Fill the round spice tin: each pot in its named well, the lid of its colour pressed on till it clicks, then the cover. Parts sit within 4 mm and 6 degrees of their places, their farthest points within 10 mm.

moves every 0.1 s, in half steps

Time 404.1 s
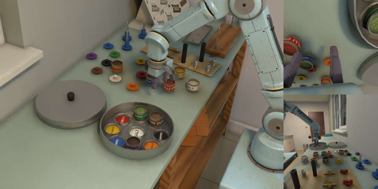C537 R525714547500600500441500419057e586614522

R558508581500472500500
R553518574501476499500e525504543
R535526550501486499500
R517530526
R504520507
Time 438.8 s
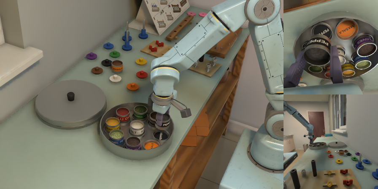C537 R526714493500600500456500410047e587610504

R500500500
hold
R500502500
R501520501e484506510
R500540503e472514514
R500546503
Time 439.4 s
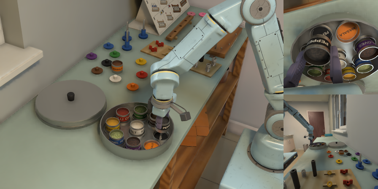C537 R526718493500600500456500410047e584611506

R500540500
R500528500
R500520500
R500512500
R500506500500500500510
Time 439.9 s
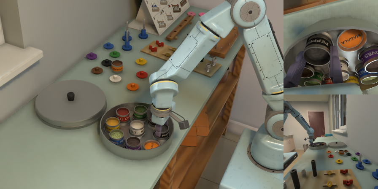C537 R526726493500600500456500410047e579614507

R500502500500500500505
hold
hold
hold
hold
R499476499
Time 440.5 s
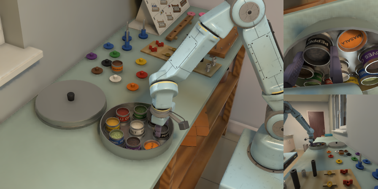C537 R526726493500600500456500410052e579614507

R497454503
R487442527501500501500
R473446558503500503500
R463466582503500506500
R459488595503500506505
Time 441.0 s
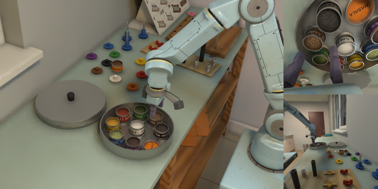C537 R520713506497600502456500410052e586611509

R454500602501500504500
R456500600503500506500
R456502600503500506500
R456502600503500506500
R456502600503500506500
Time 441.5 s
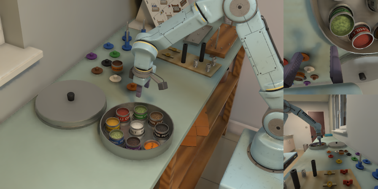C537 R507713534492600504456500410057e580617521

R456500600503500506500
R456500597503500506500
R454500599503500506500
R454500599503502506500
R456500600503500506500
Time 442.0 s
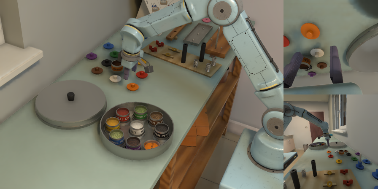C537 R495713561488599506456500410057e573627534

R456500600503500506500e474552554
R456502600503500506500e473558552
R456502597503500506500e470562547
R456500597504500504500e464570544
R456508597503500506500
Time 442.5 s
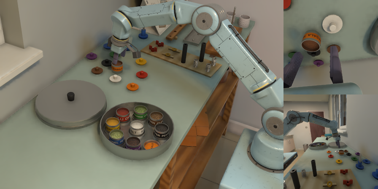C537 R483713588484598508456500410057e564644548

R459516589503500506500
R473526561
R484530530
R494520511
hold
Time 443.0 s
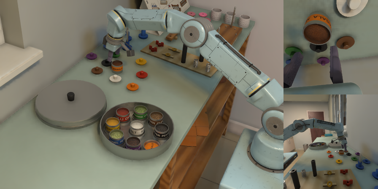C537 R478719599482598509456500410057e557660554

hold
hold
R504494493499500499500
R510486487497500494500
R514488480496500487500
R517498477492500483500
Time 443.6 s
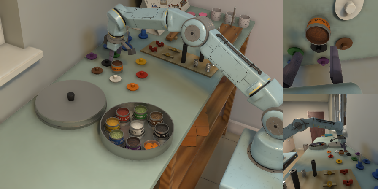C537 R480717597486599507456501410057e557658553

R516508479492500486500
R511512486494500491500
R507510493499500496500
hold
R500500500
